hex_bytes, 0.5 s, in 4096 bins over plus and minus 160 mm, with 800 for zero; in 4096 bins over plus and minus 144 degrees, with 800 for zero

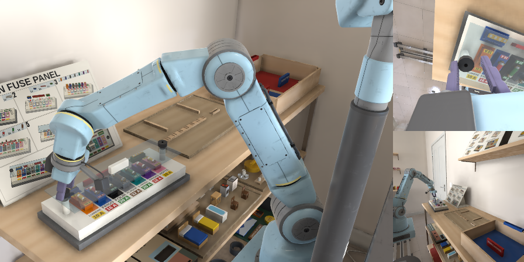R -278 563 731, -26 97 4, 17 1 99, 38. Base. Camera 677, 2 47 88, 100 -5 0

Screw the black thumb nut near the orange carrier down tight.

8167BB7F4801766803785800800800
